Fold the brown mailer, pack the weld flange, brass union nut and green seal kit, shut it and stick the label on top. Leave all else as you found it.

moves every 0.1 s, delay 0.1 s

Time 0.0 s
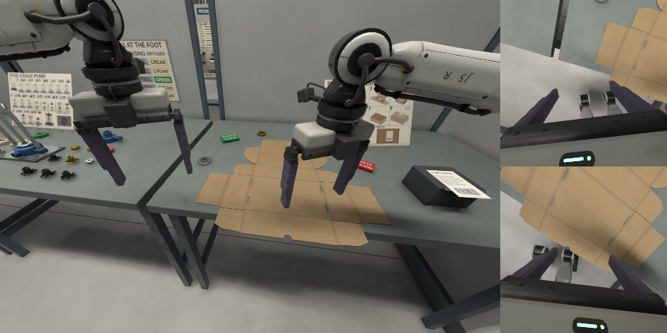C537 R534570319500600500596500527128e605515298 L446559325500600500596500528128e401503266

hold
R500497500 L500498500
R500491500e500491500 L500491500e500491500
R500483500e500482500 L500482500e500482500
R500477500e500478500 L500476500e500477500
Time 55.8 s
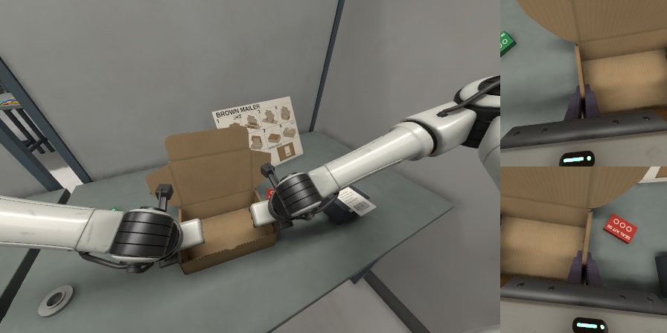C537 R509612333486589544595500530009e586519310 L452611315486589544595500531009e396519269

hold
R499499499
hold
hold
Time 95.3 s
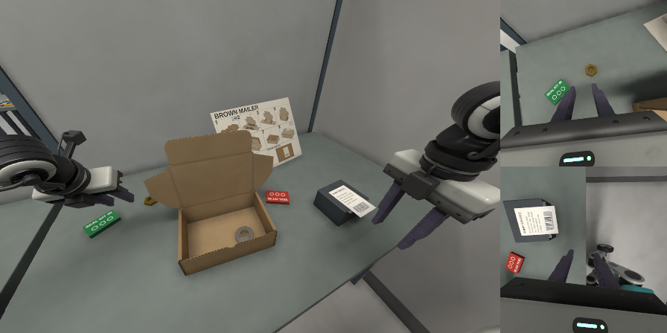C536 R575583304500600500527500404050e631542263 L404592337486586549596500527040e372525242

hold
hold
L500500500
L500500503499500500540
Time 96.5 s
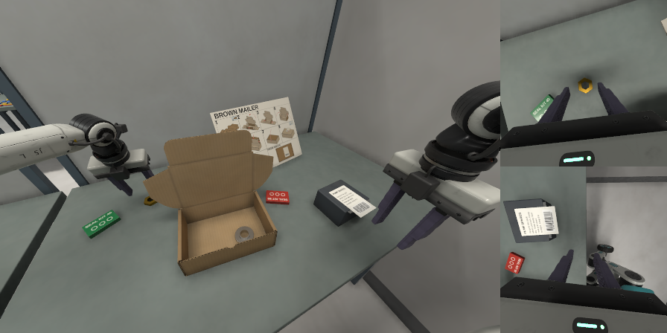C537 R574583304500600500527500404050e631542262 L406604359491596527595500531070e390530268

L499516500
L499505500
hold
hold
L500511501
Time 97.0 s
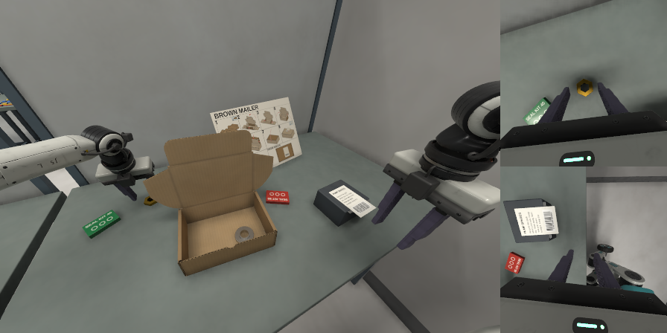C537 R574583304500600500527500404050e631542262 L406610360491596528595500531070e392534270

L500521502
L500518502
L501508501500500500460
L501503500500500500460
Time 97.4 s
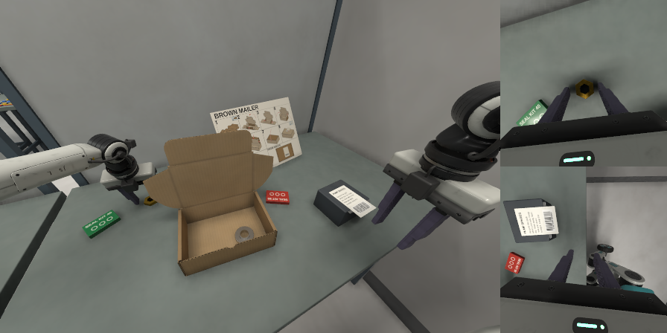C537 R575583304500600500527500404050e631542262 L405616360491596527595500531070e393537270

L500502500500500500460
hold
L500500500500500500460
L500500500500500500490
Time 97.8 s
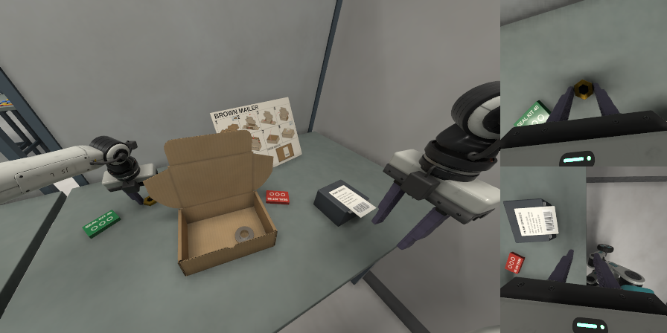C537 R574583304500600500527500404050e631542262 L406616361491596528595500531051e393537271

L500500500500500500490
L500500500500500500490
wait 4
L500496500
L500489499
L500469499
L501451496
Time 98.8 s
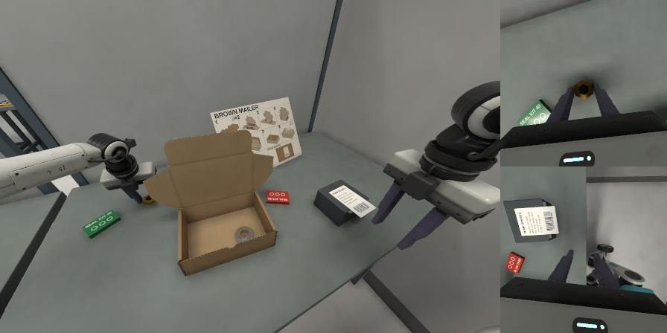C537 R575583304500600500527500404050e631542262 L406613360491596527595500531050e393536270

L504450480
L506462463e476473472
L507477450
L509488443
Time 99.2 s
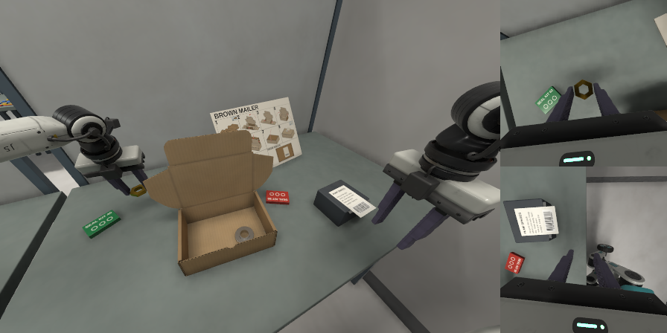C537 R574583304500600500527500404050e631542262 L407594349490595529595500531050e386526263

L510494441
L510494441
L510494441
L511494442e484496464
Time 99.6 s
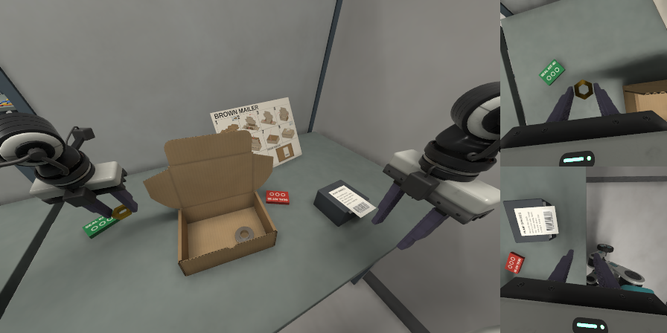C537 R574583304500600500527500404050e631542262 L411591324490595529595500531050e374522246

L516494445e489496470
L525494452e494496482
L538497476e507491512
L550499503e521485540
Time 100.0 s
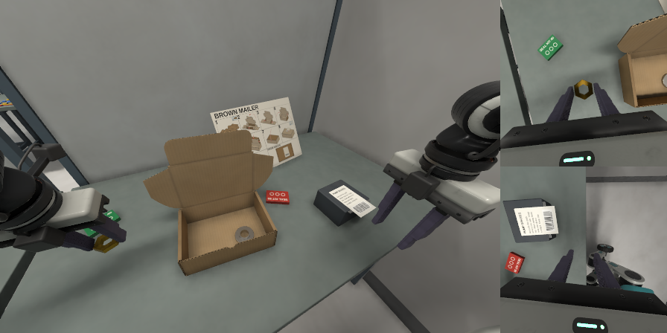C537 R575583304500600500527500404050e631542262 L420588303491595529595500531050e369521234

L555501520e532485554
L554501526e536488552
L553501528e540492548
L553501528e542495543
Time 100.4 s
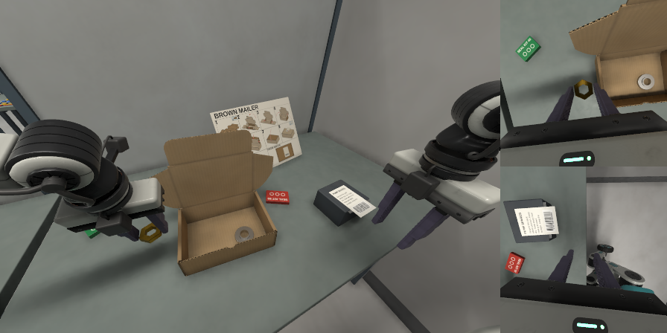C537 R574583304500600500527500404050e631542262 L443588311490596527595501531050e382515254

L554501528e544498539
L554501528e547500535
L553501529e549502531
L552502529e551504527
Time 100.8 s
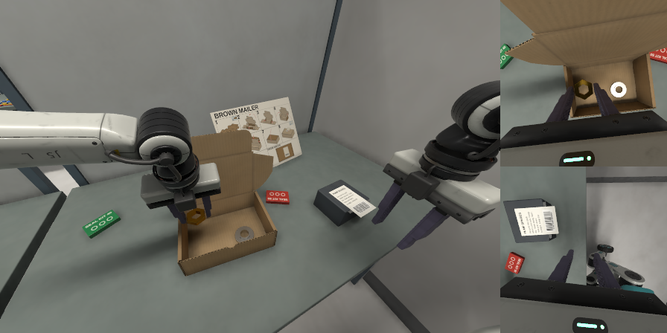C537 R574583304500600500527500404050e631542262 L466589322490596527595501531050e402513271

L551507529
L547515528
L532531523
L515546517
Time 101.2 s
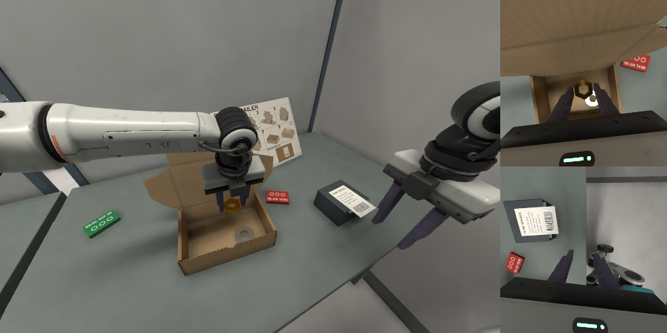C537 R574583304500600500527500404050e631542262 L487594334490596527595501531050e425517282

L504547512
L499538508
L498526505
L499516502
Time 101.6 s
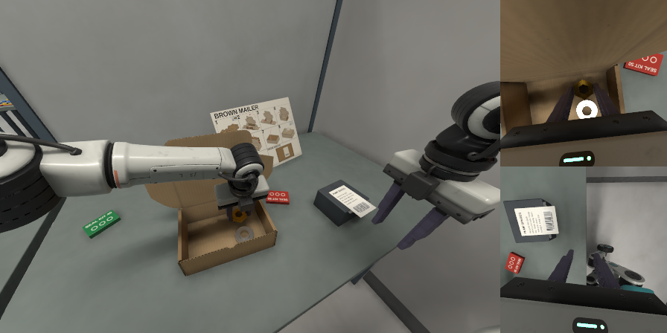C537 R574583304500600500527500404050e631542262 L489611338490596527595501531050e431528285

L499508500
L500504500500500500518
L500502500
L500502500
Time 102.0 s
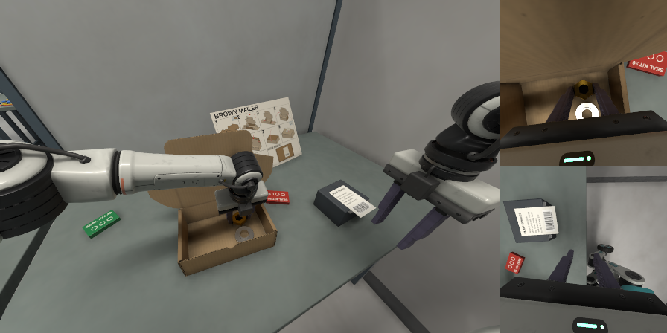C537 R574583304500600500527500404050e631542262 L489615338491596528595500531050e431530286

hold
hold
hold
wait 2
L500493499
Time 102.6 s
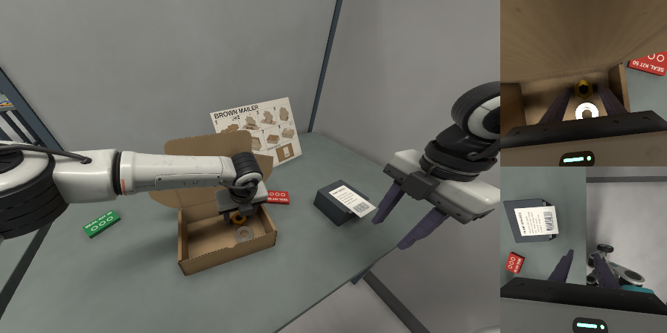C537 R574583304500600500527500404050e631542262 L489616338491596528595500531068e432531286

L500483498
L502462495
L501446491500500500537
L490447486500498500500
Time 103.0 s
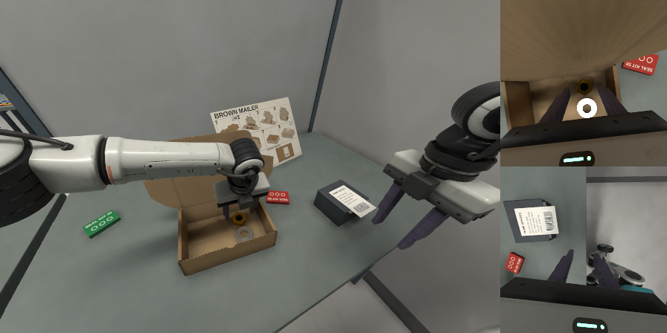C537 R574583304500600500527500404050e631542262 L489604337491596528595500531068e430526285

L476459481499496500500
L461476477499495499500
L450491473498493499500
L445498471498492499500e450492476
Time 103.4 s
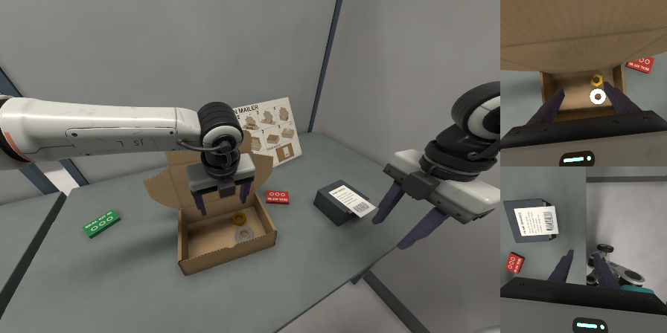C537 R574583304500600500527500404050e631542262 L477589328490596527593499537105e419515280

L444500470498492499500e450494471
L444500470498492500500e452498468
L444500470497492500500e455501465
L444500472497491499500e458503462
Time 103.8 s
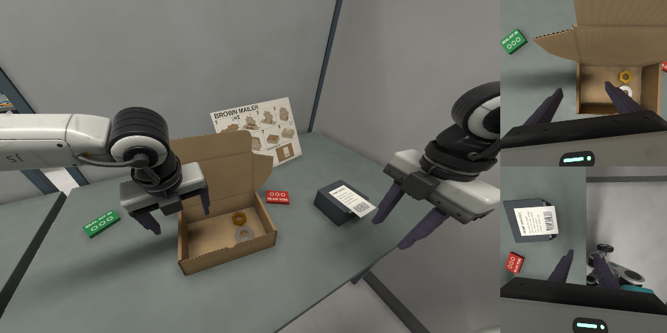C537 R574583304500600500527500404050e631542262 L453588316489596525588498547105e397513268

L442501477498491499500
L440504490498491500500
L440506503497490500500
L443508517497489499500
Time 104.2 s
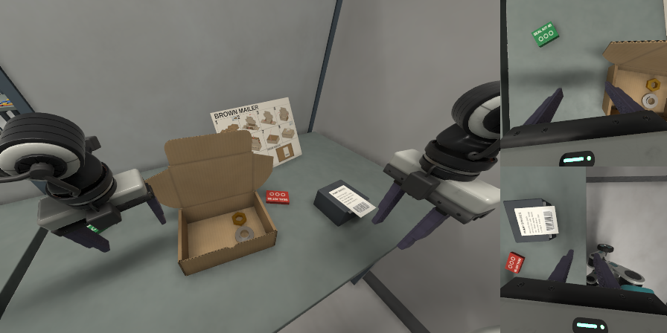C537 R575583304500600500527500404050e631542262 L428589310488597521581498558105e379516251

L446509526498490499500
L447509529498490500500e498507500
L446509530498490500500e501506505
L447509531499490500500e503507509
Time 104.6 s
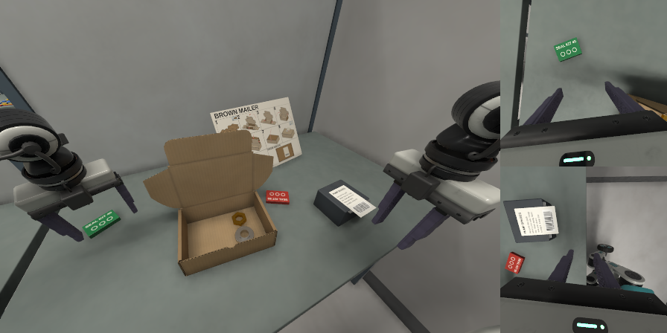C537 R575583304500600500527500404050e631542262 L407592319487598515573499569105e375521246

L448511531499490500500e506508513
L451518529499491500500
L458527525500492500500
L475534515
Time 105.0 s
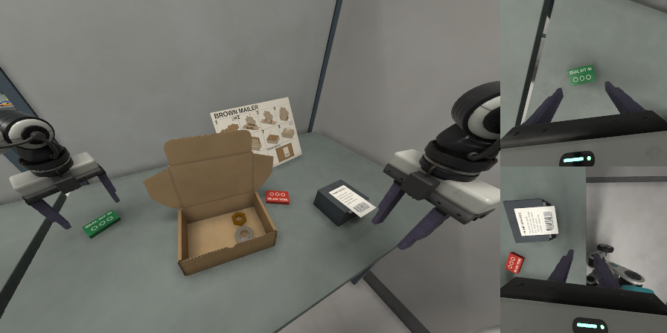C537 R574583304500600500527500404050e631542262 L382599333487599510561500579105e377525252

L491534506
L499521502501500501500
L500507501
hold
